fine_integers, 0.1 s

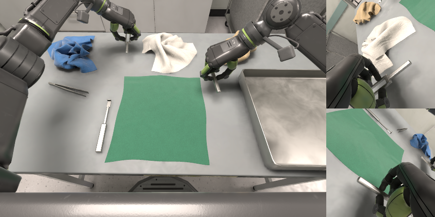R 438 -161 861, 1 1 -100, -8 100 1, 2, tips 18 34 106, 19 57 108, 6 44 63, -10 41 57, -22 41 52. L 646 134 859, 16 -1 -99, -4 100 -2, 7, tips 18 -31 107, 18 -62 108, 6 -45 64, -10 -42 57, -22 -41 52. Base. Head 0 58. Camera 92 -1 1244, 53 0 -85, 0 -100 0
43835,-16138,86111,-1303,31294,93,151,1766,3413,10611,1860,5719,10771,646,4408,6347,-964,4133,5700,-2182,4141,5163,64557,13431,85854,-681,29830,-186,730,1772,-3082,10664,1786,-6169,10788,636,-4455,6370,-1001,-4171,5730,-2151,-4146,5175,0,0,0,-16,10126

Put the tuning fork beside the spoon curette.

43825,-16176,86630,-1317,31307,88,0,1763,3884,10398,1886,5268,10511,647,4455,6317,-969,4183,5659,-2163,4183,5122,64432,13449,86339,-681,29838,-197,0,1768,-3435,10493,1881,-5646,10544,635,-4457,6411,-975,-4258,5557,-2113,-4143,5161,1,-3,0,-18,10122
